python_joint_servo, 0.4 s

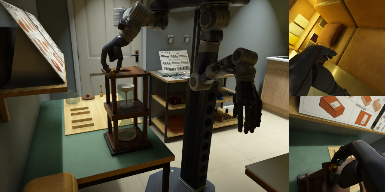R joints -22 92 -91 50 60 -109 117, 526 100 388, 0 0 -100, 63 -78 0, 23, tips 15 28 124, 25 65 125, 6 65 125, -10 43 56, -22 42 51. L joints 84 -7 -8 123 17 -84 -27, 224 483 237, 0 0 -100, -70 -72 0, 96, tips 15 12 123, 21 -106 124, 4 -106 125, -13 -107 122, -28 -104 102. Torso joints 768. Base. Camera 853 857 547, -51 -80 -32, -85 53 0
right.servo_j([-0.384, 1.598, -1.593, 0.871, 1.043, -1.899, 2.047])
right.gripper.move(0.023)
right.move_thumb(0.015, 0.028, 0.124)
right.move_index(0.025, 0.065, 0.125)
right.move_middle(0.006, 0.065, 0.125)
right.move_ring(-0.010, 0.043, 0.056)
right.move_little(-0.022, 0.042, 0.051)
left.servo_j([1.461, -0.114, -0.132, 2.150, 0.298, -1.464, -0.479])
left.gripper.move(0.096)
left.move_thumb(0.015, 0.012, 0.123)
left.move_index(0.021, -0.106, 0.124)
left.move_middle(0.004, -0.106, 0.125)
left.move_ring(-0.013, -0.107, 0.122)
left.move_little(-0.028, -0.104, 0.102)
torso.move(0.768)
base.move(0.000, 0.000, 0.000)

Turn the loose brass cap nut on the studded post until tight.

right.servo_j([-0.063, 1.628, -1.601, 1.342, 0.991, -1.483, 1.485])
right.gripper.move(0.033)
right.move_thumb(0.015, 0.023, 0.124)
right.move_index(0.024, 0.070, 0.125)
right.move_middle(0.006, 0.071, 0.125)
right.move_ring(-0.010, 0.040, 0.063)
right.move_little(-0.021, 0.040, 0.057)
left.servo_j([1.473, -0.109, -0.144, 2.151, 0.298, -1.472, -0.477])
torso.move(0.765)
